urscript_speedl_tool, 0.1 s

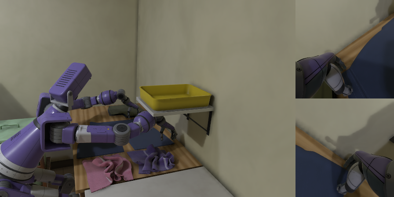R 160 692 1321, 1 100 0, 94 -1 34, 57, tips 15 11 124, 21 83 125, 4 83 125, -12 83 122. L -89 693 1681, 0 100 0, -94 0 -35, 57, tips 15 -11 124, 21 -83 125, 4 -83 125, -12 -83 122. Base. Camera 731, 1 30 95, 100 -4 0

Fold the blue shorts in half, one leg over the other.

speedl(in_tool([-0.003, 0.004, 0.019, 0.00, 0.00, 0.00]), a=5) # right
rq_move(103) # right
set_thumb([0.000, 0.000, 0.000]) # right
set_index([0.000, 0.000, 0.000]) # right
set_middle([0.000, 0.000, 0.000]) # right
set_ring([0.000, 0.000, 0.000]) # right
speedl(in_tool([0.005, 0.002, 0.020, 0.00, 0.00, 0.00]), a=5) # left
rq_move(105) # left
set_thumb([0.000, 0.000, 0.000]) # left
set_index([0.000, 0.000, 0.000]) # left
set_middle([0.000, 0.000, 0.000]) # left
set_ring([0.000, 0.000, 0.000]) # left
set_base([0.000, 0.000, 0.00])
